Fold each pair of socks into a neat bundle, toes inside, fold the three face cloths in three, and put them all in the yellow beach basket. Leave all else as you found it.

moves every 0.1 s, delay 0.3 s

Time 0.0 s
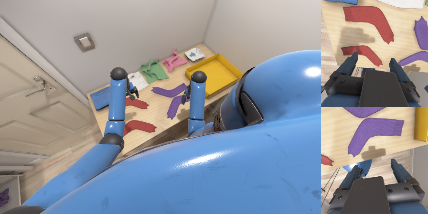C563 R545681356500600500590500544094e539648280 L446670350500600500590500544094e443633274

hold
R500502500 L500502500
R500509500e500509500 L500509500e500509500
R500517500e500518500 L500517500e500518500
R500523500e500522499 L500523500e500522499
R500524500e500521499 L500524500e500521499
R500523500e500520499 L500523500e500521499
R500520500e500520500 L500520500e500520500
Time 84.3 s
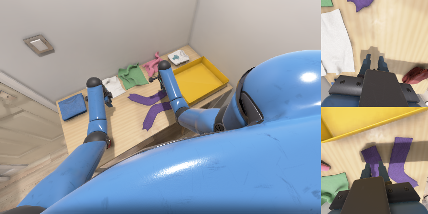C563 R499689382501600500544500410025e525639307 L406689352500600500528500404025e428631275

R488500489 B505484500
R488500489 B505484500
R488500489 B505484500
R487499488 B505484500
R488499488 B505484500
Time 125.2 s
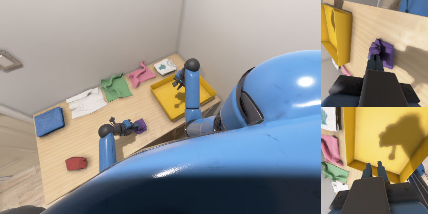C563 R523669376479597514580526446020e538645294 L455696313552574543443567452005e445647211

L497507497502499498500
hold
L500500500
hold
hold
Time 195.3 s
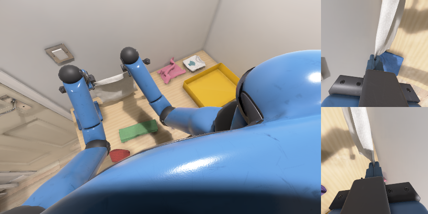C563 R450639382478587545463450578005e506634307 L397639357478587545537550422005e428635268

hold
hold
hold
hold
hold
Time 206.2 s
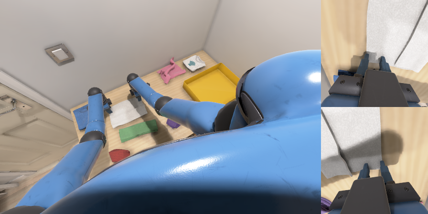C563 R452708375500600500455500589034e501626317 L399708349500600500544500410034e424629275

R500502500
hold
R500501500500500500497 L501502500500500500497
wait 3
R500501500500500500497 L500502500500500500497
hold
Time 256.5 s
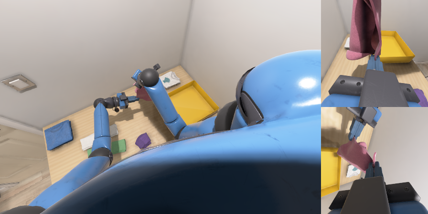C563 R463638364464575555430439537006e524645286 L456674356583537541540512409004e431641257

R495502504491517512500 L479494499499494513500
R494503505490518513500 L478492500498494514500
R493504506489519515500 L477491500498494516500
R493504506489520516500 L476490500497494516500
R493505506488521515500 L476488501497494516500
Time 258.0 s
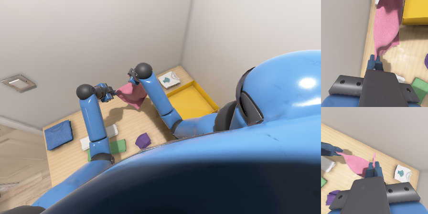C563 R452644373459578548554479581006e519643294 L421658357510584553544544422004e433642255

R495503504489517511500 L488490502500496511500
R496502504490516511500 L489490502500496510500
R496502504492515510500 L491491502501497509500
R497502503493513508500 L492492502501498508500
R498501501494509505500 L494494502500498506500
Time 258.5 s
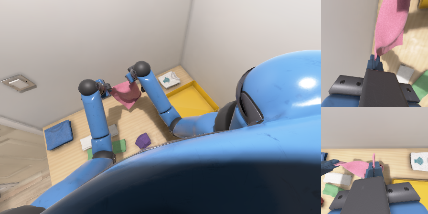C563 R449646375458579545578507562006e518642296 L415653358490584553540552424004e435641258

R499501501496506504500 L497496501500498504500
L499499500
hold
R500499499500500500500
hold
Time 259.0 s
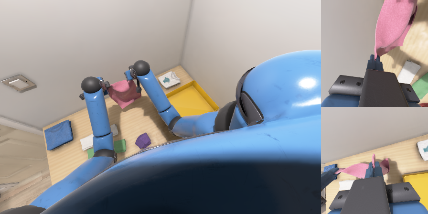C563 R448647377457579544585520548006e517641297 L412650359480583553538556426004e436640259

hold
hold
hold
hold
hold
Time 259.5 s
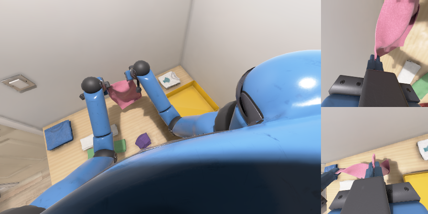C563 R448647376457579544585520548006e517641297 L412651359481583553538556426004e436640259

hold
hold
hold
hold
hold
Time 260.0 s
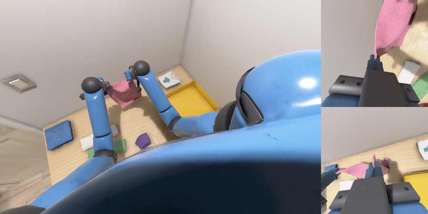C563 R448647376457579544585520548006e517641297 L412651359481583553538556426004e436640259

hold
hold
hold
hold
hold
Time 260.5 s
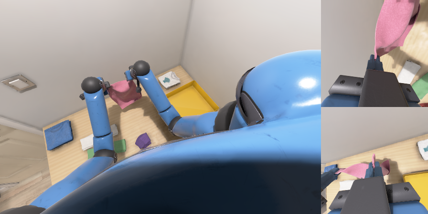C563 R448647376457579544585520548006e517641297 L412651359481583553538556426004e435640259

hold
hold
hold
hold
hold
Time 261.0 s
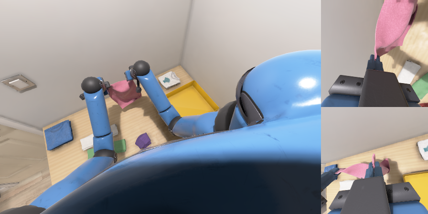C563 R448647376457579544585520548006e517641297 L412651359481583553538556426004e436640259

hold
hold
hold
hold
hold
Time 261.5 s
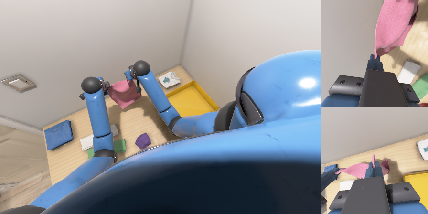C563 R448647376457579544585520548006e517641297 L412651359481583553538556426004e436640259

hold
hold
hold
R499503498499498500500 L501496499501500501500
R497506495498494501500 L503493498
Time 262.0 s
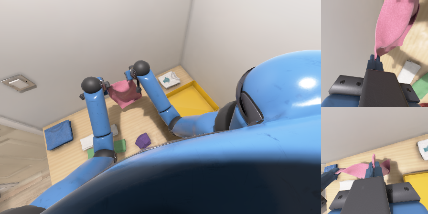C563 R448647376457579544585520548006e517641297 L412651359481583553538556426004e436640259

R496508492498491501500 L505490497502500502500
R495510491498489501500 L506486496503500503500
R494512489498487502500 L507485495503500503500
R493513488498486503500 L507483496502500502500
R493514487498485504500 L507482496503499502500
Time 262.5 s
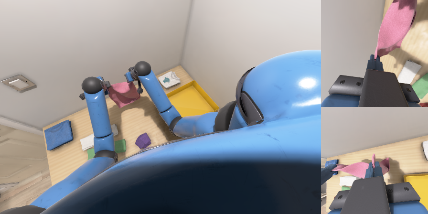C563 R447651374451579536579522558006e518642296 L414646358478581555536559428004e437641258

R493515487498485504500 L507482495503499503500
R493515488498486504500 L508484495503500503500
R494514488499486505500 L507484495503500503500
R494512489500487505500 L506485496503500502500
R495510491500490504500 L505487496502499502500
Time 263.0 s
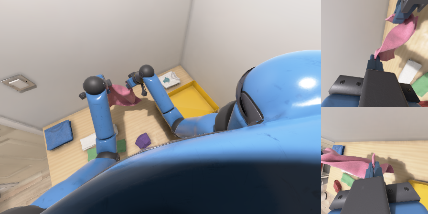C563 R443659367438577518558529576006e521643295 L418637355474576559533565431004e439641258

R496508493500492503500 L504490497
R498507495500494502500 L503492499502500501507
R500505497
hold
R501503499
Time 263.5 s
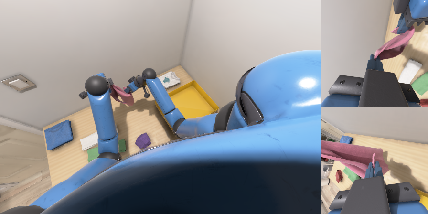C563 R440663362430571506540533585006e523643295 L421631354471573561531568434004e440641258

hold
hold
hold
hold
R501503500500500499540
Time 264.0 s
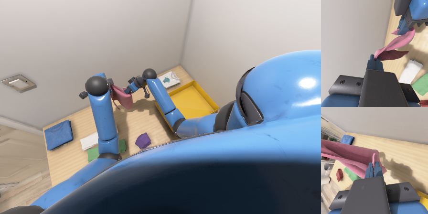C563 R440663362430571505540533585006e523643295 L421631354471573561531568434004e440641258

R502503500501499499540
R502503499501499499540
R503503499501499499540
R502501500501499500532
R502499500501498501500
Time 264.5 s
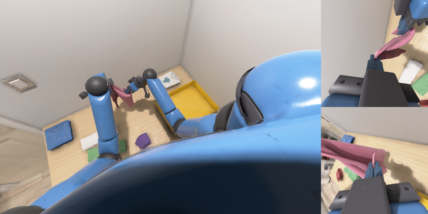C563 R440664362430571505539533586026e523643294 L421631354471573562531569434004e440641258

R504500501502496501500
R507501501502494502500
R511501502501490505500
R513502502501487506500
R515503502502486507500
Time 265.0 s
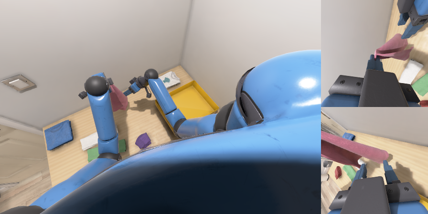C563 R442665362428569502533531589050e524644295 L421631354471573562532569434004e440641258

R515503502503486508500
R514503502504486509500
R512504501504487509500
R511506501504489509500
R509507501504490509500
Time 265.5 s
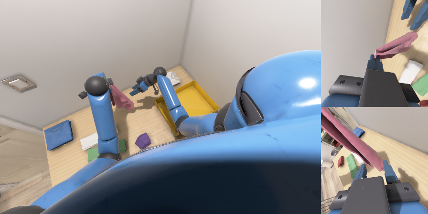C563 R450666363420558485504529595050e527643299 L421631354471573562532568434004e440641258

R508510500505490509500
R508513500506490510500
R508514500506490511500
R508515500506491511500
R507516500507492510500
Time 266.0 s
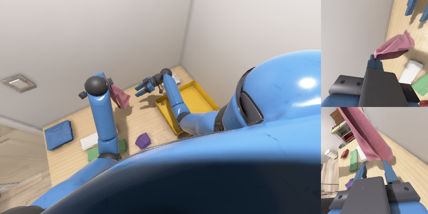C563 R455672364414543472477518596050e528641304 L421631354471573562532568434004e440641258

R506515500506493510500
R505514500505494509500
R505513500505496507500
R504510500504497505500
R502507499503498504500
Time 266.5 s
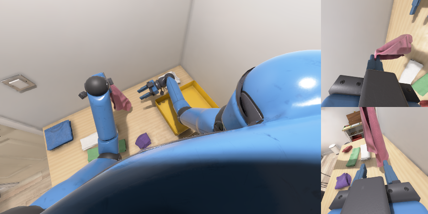C563 R458680364412531464463503593050e529638311 L421631354471573562532568434004e440641258

R501503499
hold
hold
R500500499500499500500
hold
